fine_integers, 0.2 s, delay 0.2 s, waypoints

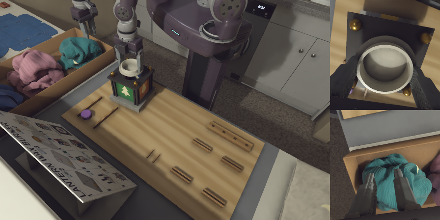R 383 -263 207, 0 0 -100, 94 35 0, 30. L 318 10 192, -1 1 -100, -48 88 1, 82. Base. Camera 595 617 720, -39 -50 -78, -83 56 6
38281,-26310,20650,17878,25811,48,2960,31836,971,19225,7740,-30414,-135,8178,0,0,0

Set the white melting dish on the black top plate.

38301,-26265,20653,17872,25806,25,2961,32021,1013,18512,7740,-30414,-140,7578,-17,-11,-1
